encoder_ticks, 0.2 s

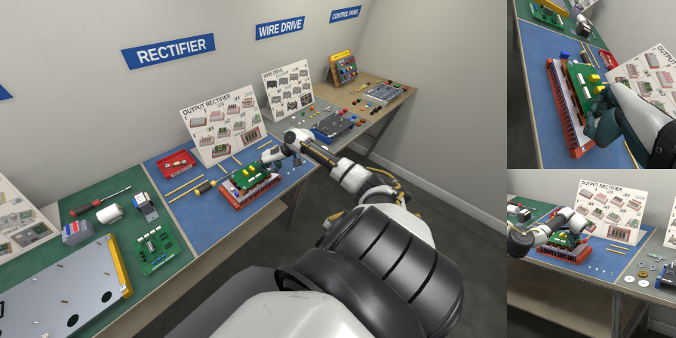R joints 1 57 90 89 -62 -52, 425 -447 80, 6 6 -100, 72 69 9, 1, tips 18 34 106, 19 57 107, 6 43 73, -10 40 66, -22 39 59. Torso joints 447. Base. Head -40 48. Camera 52 -57 699, 51 -43 -74, -64 -77 0
2061,2698,3071,3056,1342,1461,1,18,34,106,19,57,107,6,43,73,-10,40,66,-22,39,59,447,0,0,2048,1594,2592

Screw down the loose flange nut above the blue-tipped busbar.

1988,2726,3138,2988,1457,1629,0,18,39,104,20,52,105,6,43,71,-10,40,63,-21,39,57,447,0,0,2048,1594,2592
